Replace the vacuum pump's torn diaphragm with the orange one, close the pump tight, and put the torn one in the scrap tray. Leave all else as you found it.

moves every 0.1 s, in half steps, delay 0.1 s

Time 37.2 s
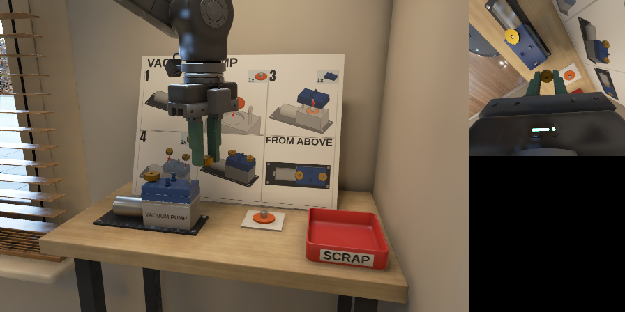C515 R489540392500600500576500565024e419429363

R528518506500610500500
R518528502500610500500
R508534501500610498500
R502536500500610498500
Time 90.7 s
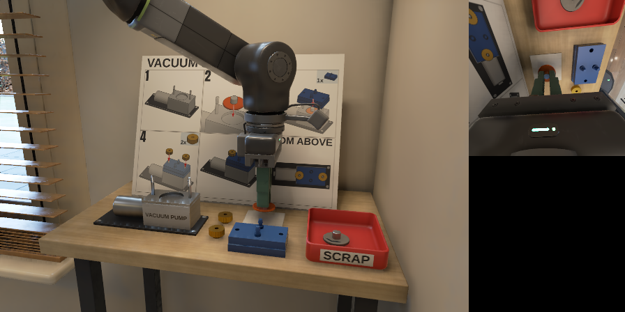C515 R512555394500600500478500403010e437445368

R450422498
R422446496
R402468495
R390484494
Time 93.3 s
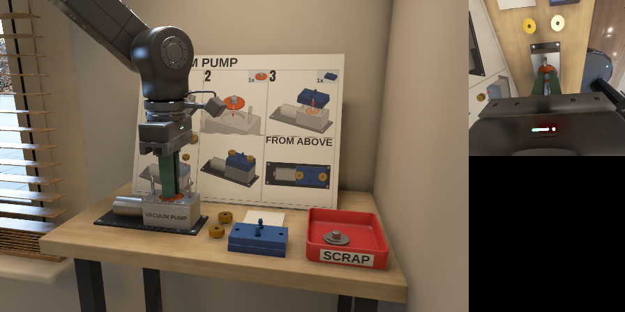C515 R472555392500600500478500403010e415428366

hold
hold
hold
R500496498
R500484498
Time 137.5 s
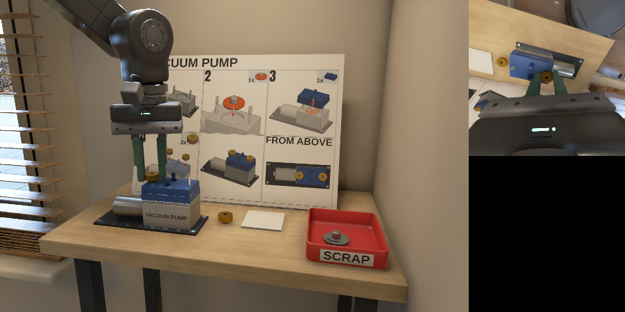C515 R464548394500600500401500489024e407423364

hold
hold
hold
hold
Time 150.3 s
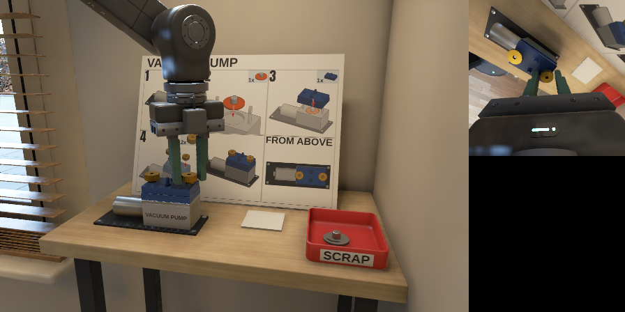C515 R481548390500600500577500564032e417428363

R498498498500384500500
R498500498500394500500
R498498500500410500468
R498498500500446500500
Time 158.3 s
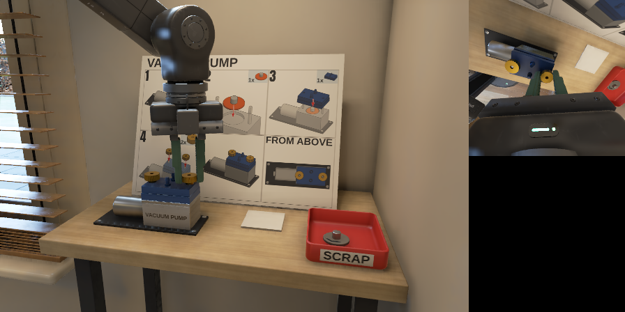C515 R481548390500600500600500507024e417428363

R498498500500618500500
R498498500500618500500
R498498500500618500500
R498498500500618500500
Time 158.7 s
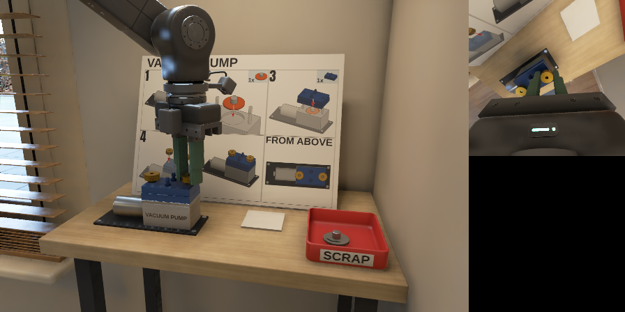C515 R481548390500600500559500419024e417428363

R498498500500616500500
R498498500500616500500
R498498500500618500500
R498498500500618500500
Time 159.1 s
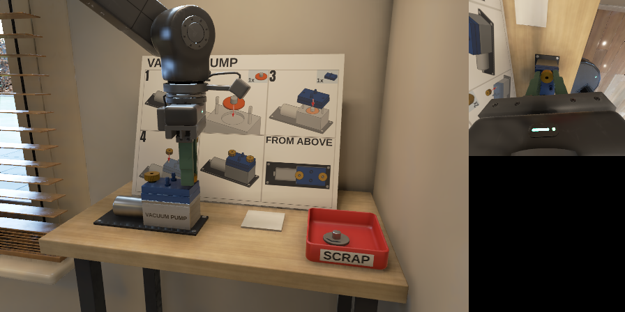C515 R481548390500600500474500404024e417428363

R498498500500618500500
R498498500500618500500
R498498500500616500500
R498498500500614500500
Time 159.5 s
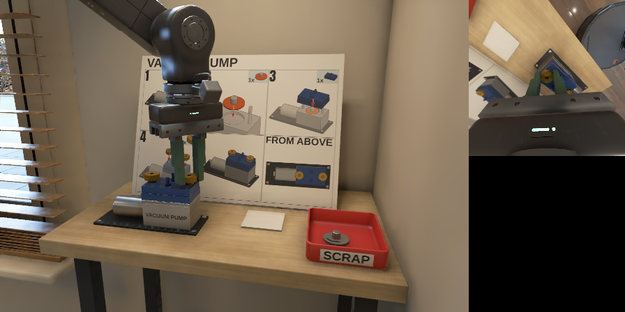C515 R481548390500600500408500461024e417428363

R498498500500608500500
R498498500500592500510
R498498500500554500508
R498498500500518500500
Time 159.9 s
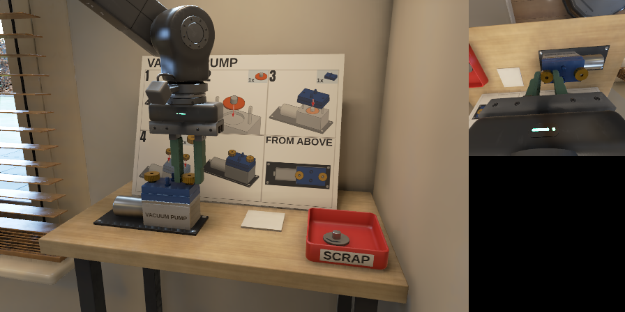C515 R481548390500600500405500533024e417428363

hold
hold
hold
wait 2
R498500498500460500500
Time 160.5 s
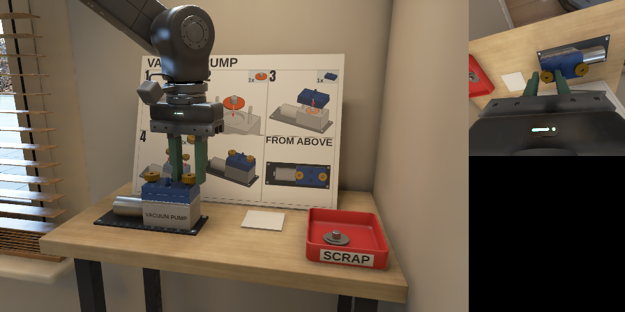C515 R481548390500600500407500536032e417428363

R498500498500420500500
R498498500500398500500
R498498500500388500500
R500498500500384500500
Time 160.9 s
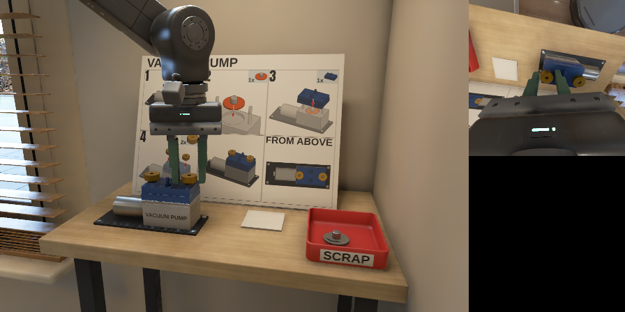C515 R481548390500600500403500475032e417428363

R500498500500384500500
R498498500500382500500
R498500498500382500500
R498500498500384500500
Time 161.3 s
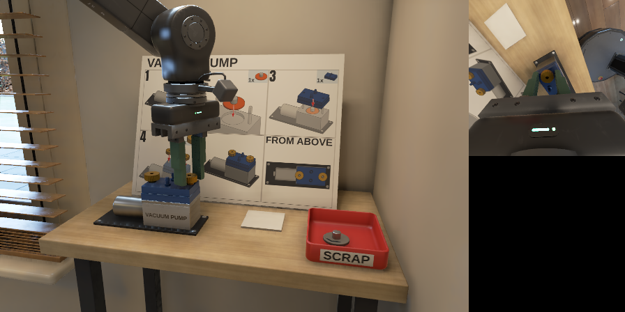C515 R481548390500600500449500414032e417428363

R498498500500384500500
R498498500500382500500
R498498500500382500500
R498498500500382500500
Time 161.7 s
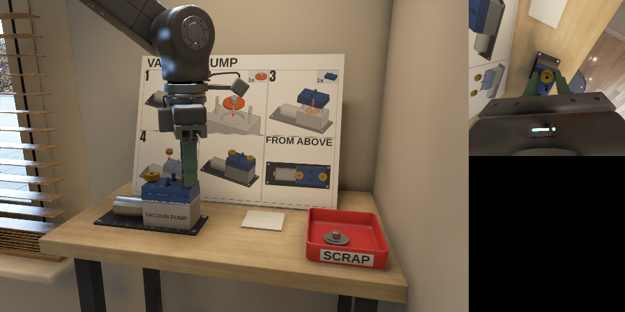C515 R481548390500600500545500411032e417428363

R498498500500382500500
R498500498500384500500
R498500498500384500500
R498498500500382500500
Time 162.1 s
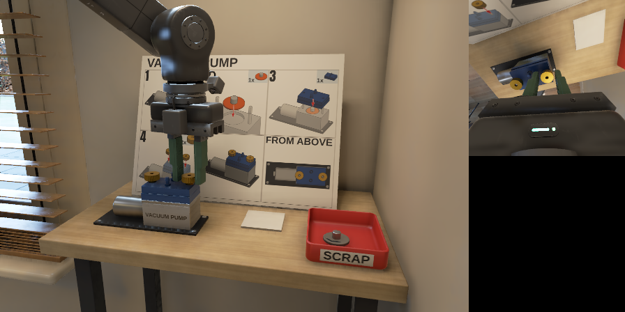C515 R481548390500600500598500480032e417428363

R498498500500382500500
R500498500500382500500
R500498500500384500500
R498498498500384500500
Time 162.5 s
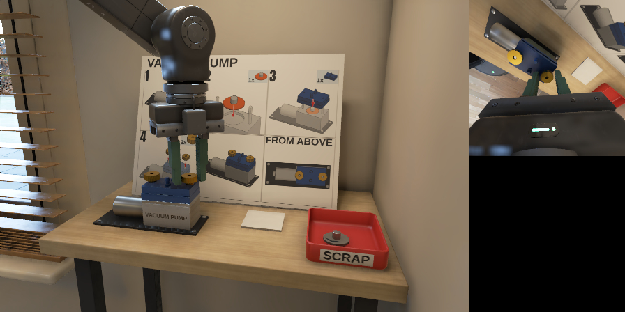C515 R481548390500600500577501564032e417428363

R498500498500384498500
R498500500502392498500
R498498500500410500468
R498498498500446500500
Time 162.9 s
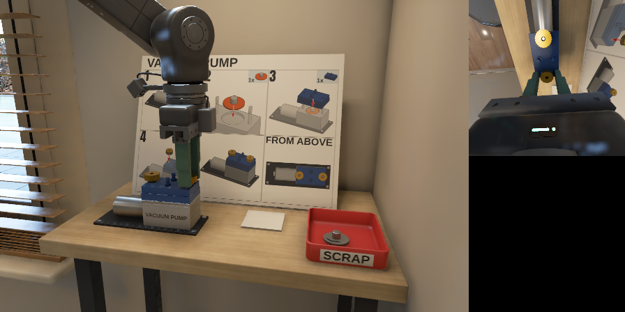C515 R481548390500600500504500600032e417428363

R498498500
hold
hold
hold
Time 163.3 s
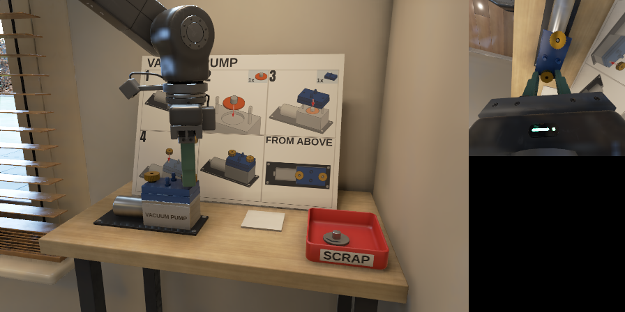C515 R481548390500600500488500599032e417428363

hold
hold
hold
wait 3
R498500500500538500500
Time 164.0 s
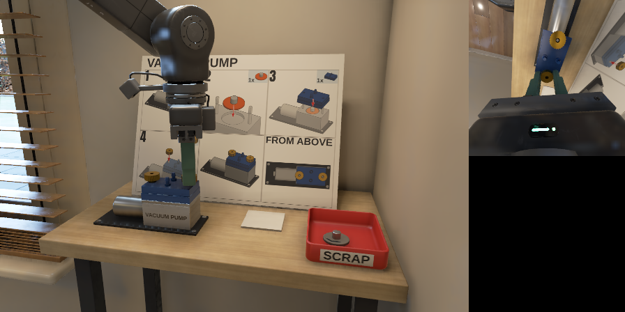C515 R481548390500600500489500599024e417428363

R498500500500580500500
R498500500500602500500
R498500500500612500500
R498500500500616500500
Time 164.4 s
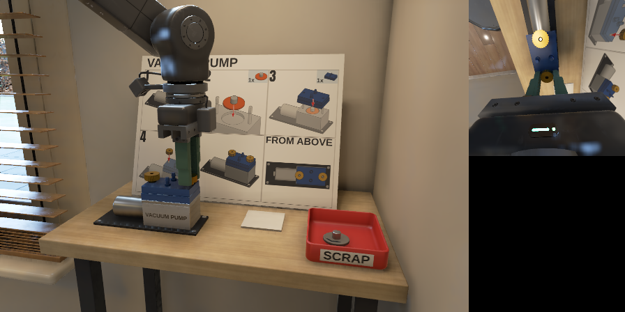C515 R481548390500600500548500588024e417428363

R498500500500618500500
R498500500500618500500
R498500500500616500500
R498500500500616500500
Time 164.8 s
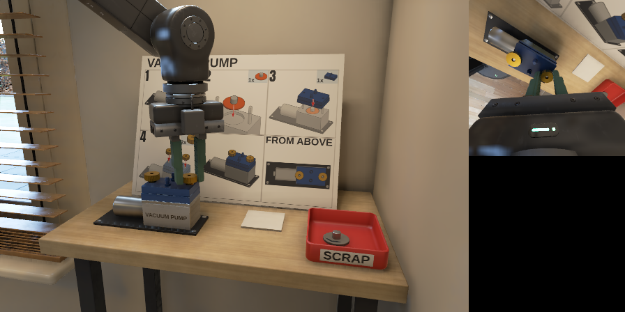C515 R481548390500600500598500518024e417428363

R498500500500618500500
R498500500500618500500
R498500500500618500500
R498500500500618500500
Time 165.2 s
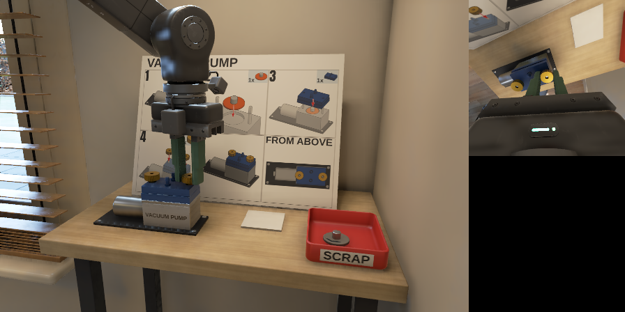C515 R481548390500600500575500434024e417428363

R498500500500618500500
R498500500500618500500
R498500500500616500500
R498500500500616500500
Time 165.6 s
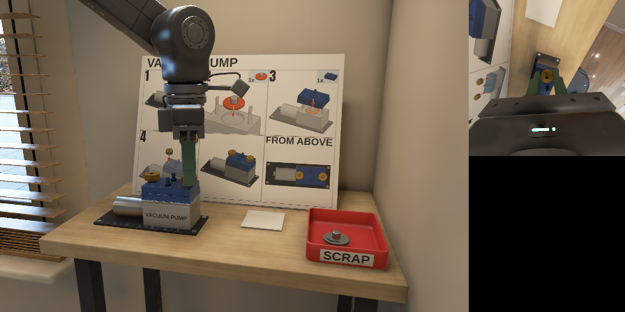C515 R481548390500600500495500400024e417428363

R498500500500618500500
R498500500500618500500
R498500500500618500500
R498500500500618500500
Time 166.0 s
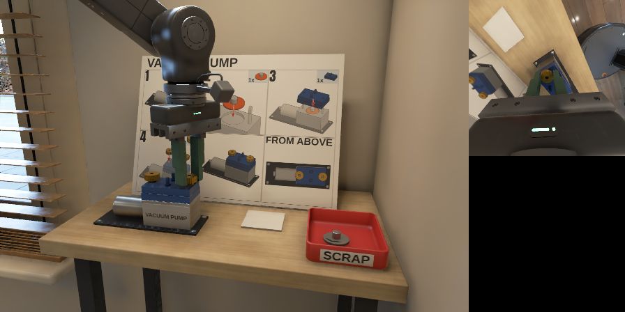C515 R481548390500600500419500441024e417428363

R498500500500616500500
R498500500500606500500
R498500500500590500510
R498500500500554500508
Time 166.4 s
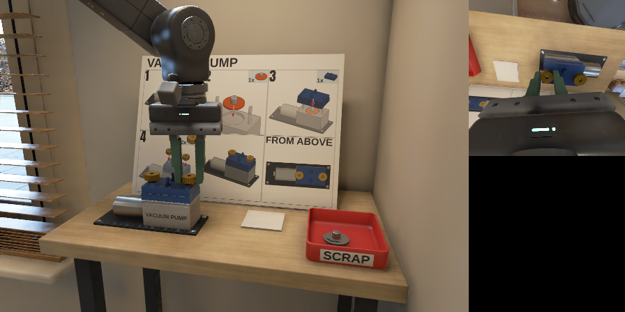C515 R481548390500600500402500521024e417428363

R498500500500518500500
hold
hold
hold
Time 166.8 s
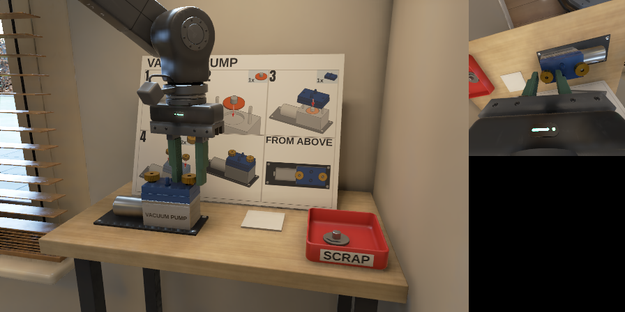C515 R481548390500600500407500536032e417428363

hold
hold
R498498498500470500500
R498498498500438500500
R498498500500412500500
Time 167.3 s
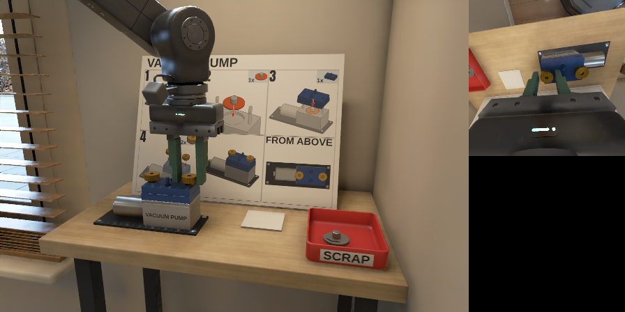C515 R481548390500600500401500513032e417428363

R500498500500394500500
R500498500500386500500
R498498498500384500500
R498500500500382500500
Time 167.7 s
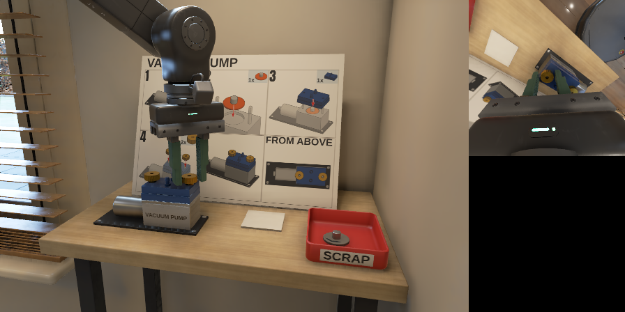C515 R481548390500600500418500443032e417428363

R498500500500382500500
R498498500500384500500
R498498498500384500500
R498498498500384500500
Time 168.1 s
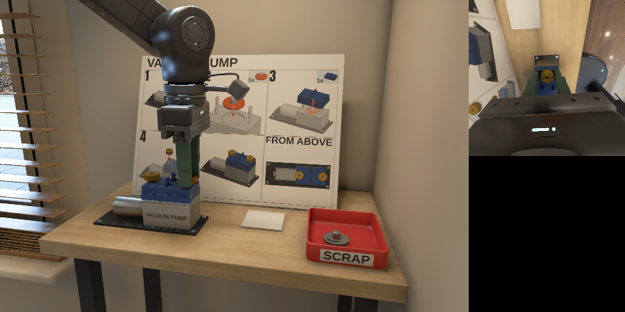C515 R481548390500600500504500400032e417428363

R498498500500384500500
R498498500500384500500
R498500500500384500500
R498500500500382500500
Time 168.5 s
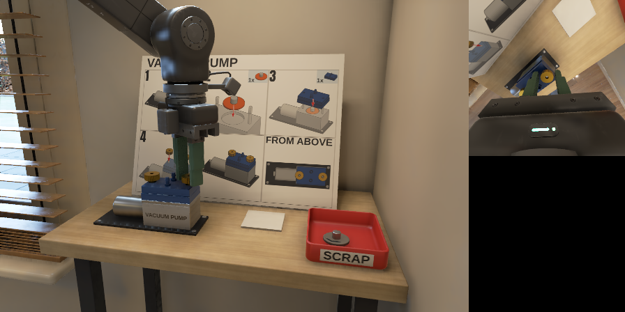C515 R481548390500600500580500440032e417428363

R498498500500382500500
R498498498500384500500
R500498498500384500500
R500498500500384500500
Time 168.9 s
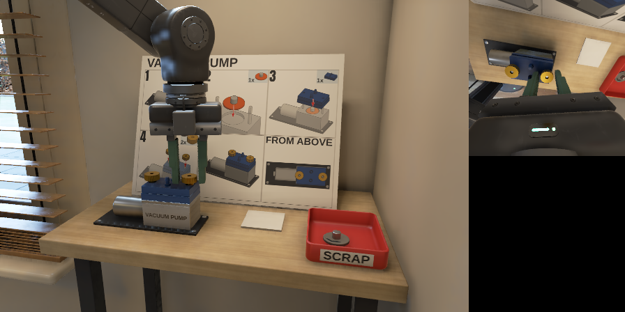C515 R481548390500600500597500525032e417428363

R498500500500384500500
R498500500500384500500
R498498500500384500500
R498498500500384500500
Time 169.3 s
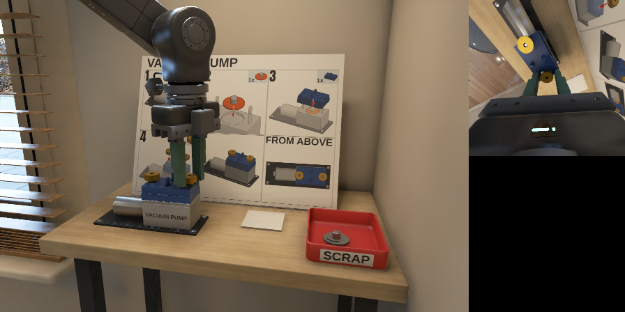C515 R481548390500600500542501591032e417428363

R498498498502386500500
R498498498502402500500
R498498500500426498468
R498500500500458498500
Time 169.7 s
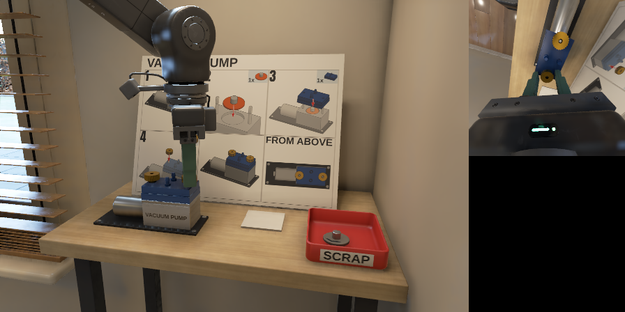C515 R481548390500600500470500596032e417428363

hold
hold
hold
hold
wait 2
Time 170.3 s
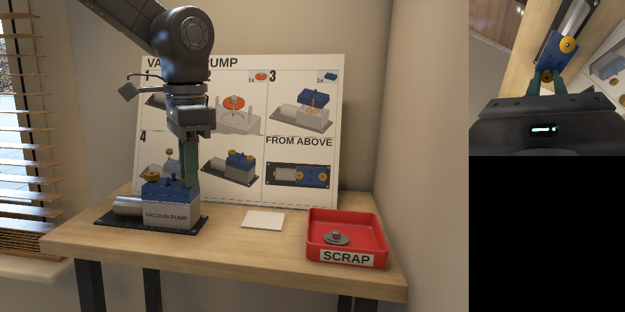C515 R481548390500600500465500594024e417428363

R498498500500530500500
R498498500500562500500
R498498500500588500500
R498498500500606500500
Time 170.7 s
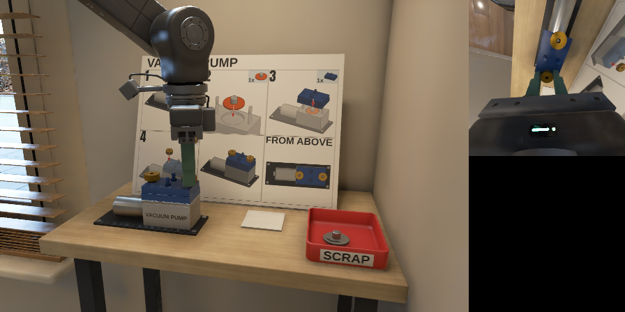C515 R481548390500600500496500600024e417428363

R498498500500612500500
R498498500500614500500
R498498500500616500500
R498498500500616500500
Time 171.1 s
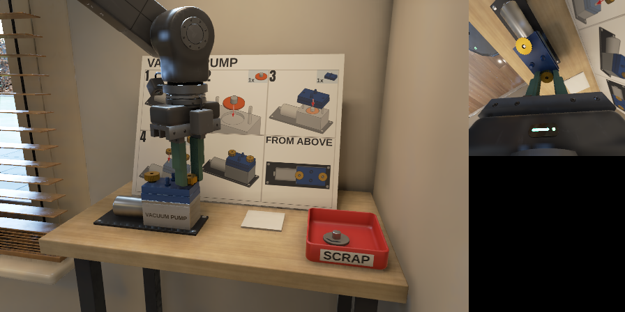C515 R481548390500600500580500560024e417428363

R498498500500614500500
R498498500500614500500
R498498500500616500500
R498498500500616500500
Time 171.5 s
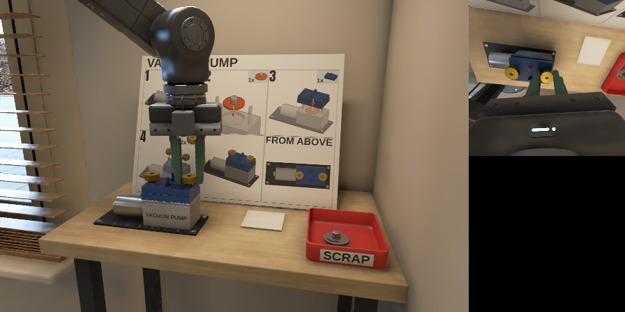C515 R481548390500600500599500488024e417428363

R498498500500614500500
R498498500500614500500
R498498500500616500500
R498498500500616500500
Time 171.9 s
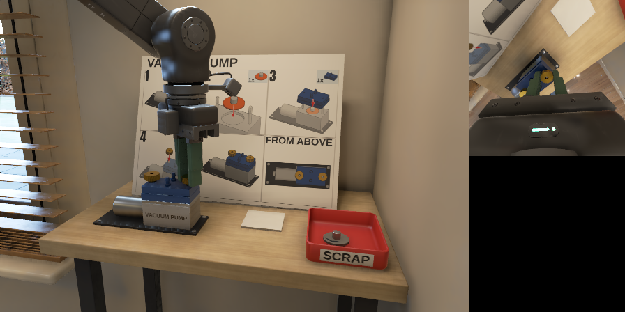C515 R481548390500600500544500410024e417428363

R498498500500616500500
R498498500500614500500
R498498500500614500500
R498498500500614500500
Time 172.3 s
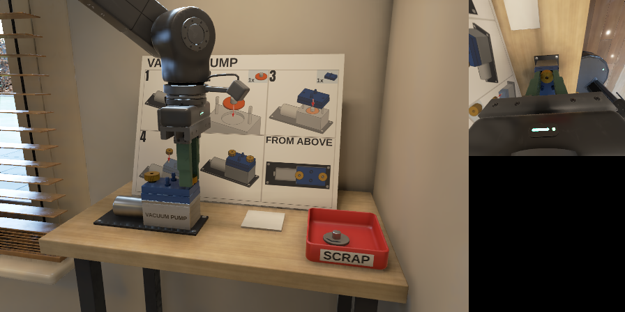C515 R481548390500600500459500409024e417428363

R498498500500604500500
R498498500500590500500
R498498500500578500500
R498498500500568500500
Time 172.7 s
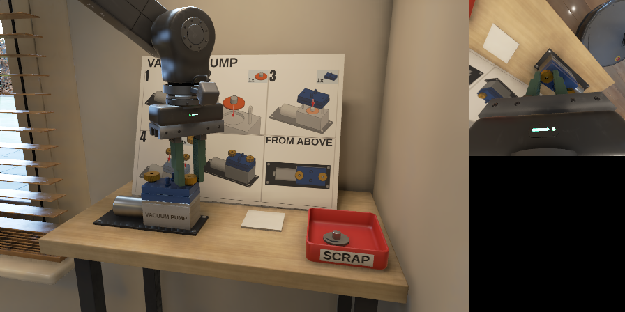C515 R481548390500600500410500457024e417428363

R498498500500558500500
R498498500500548500500
R498498498500538500500
R498498498500530500500
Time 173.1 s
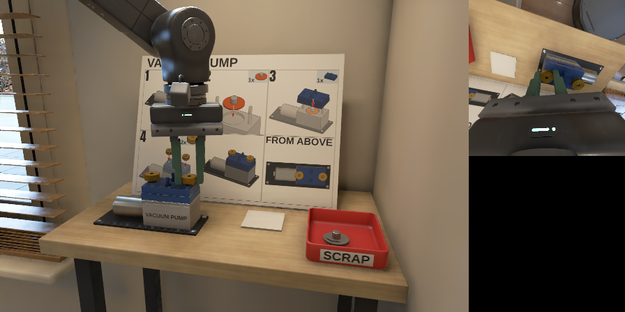C515 R481548390500600500400500492024e417428363

R498498498500518500500
hold
hold
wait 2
R498498500500502500510
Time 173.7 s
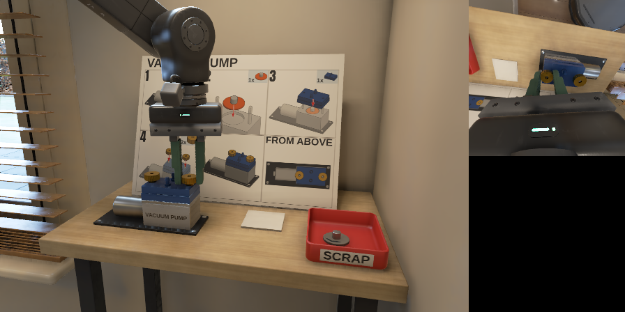C515 R481548390500600500400500500024e417428363

hold
hold
hold
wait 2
R498490498
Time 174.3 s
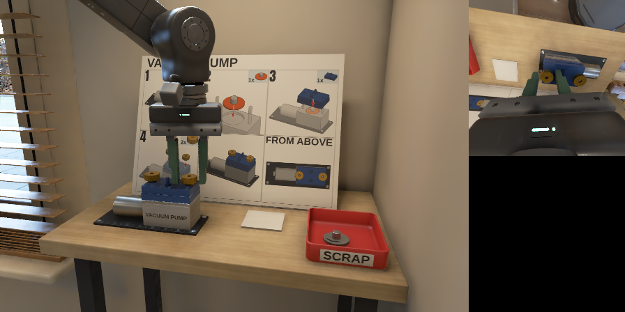C515 R481548390500600500400500500034e417428363

R498472498
R497448492500500500540
R495424477500500498540
R492424471500500500540
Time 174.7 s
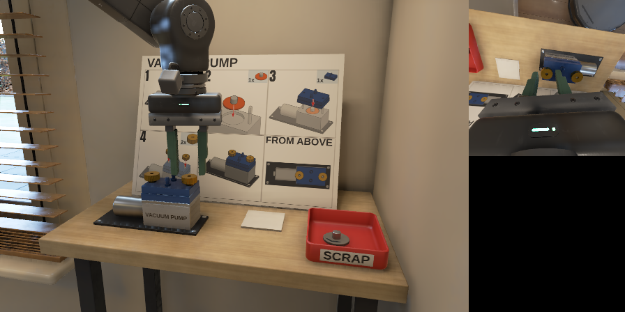C515 R480540389500600500400500500034e412423359

R491442473500500500540
R496468483500500500533
R497488494
R498496498
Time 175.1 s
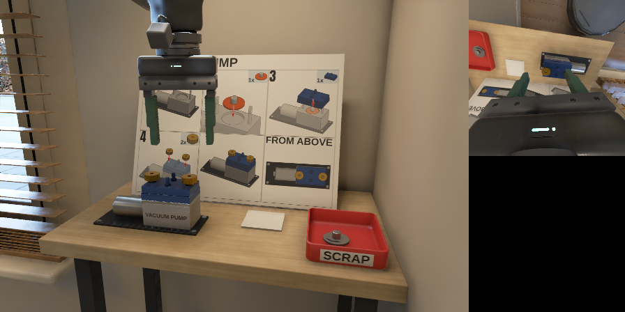C515 R479530384500600501400500500074e408420354

hold
hold
hold
hold
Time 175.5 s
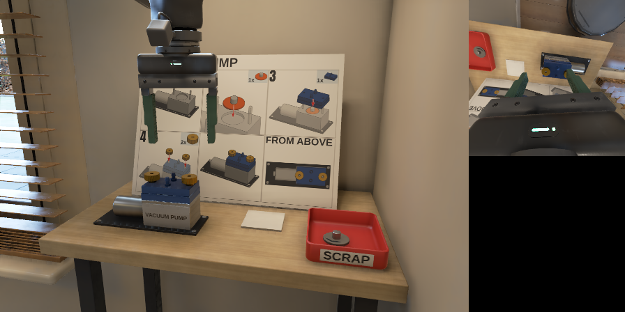C515 R479530384500600500400500500080e408420354

hold
hold
hold
hold
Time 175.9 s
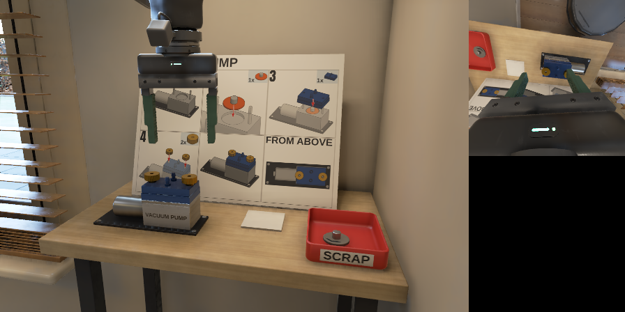C515 R479530384500600500400500500080e408420354

hold
hold
hold
hold
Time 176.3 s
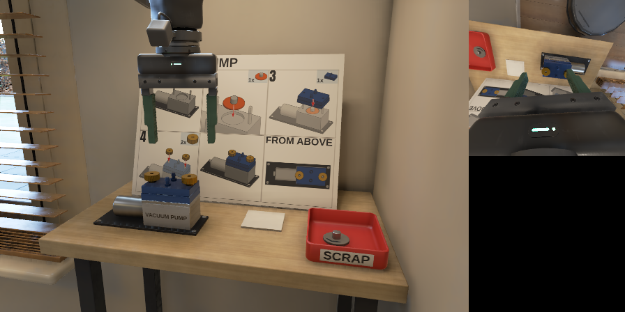C515 R479530384500600500400500500080e408420354

done
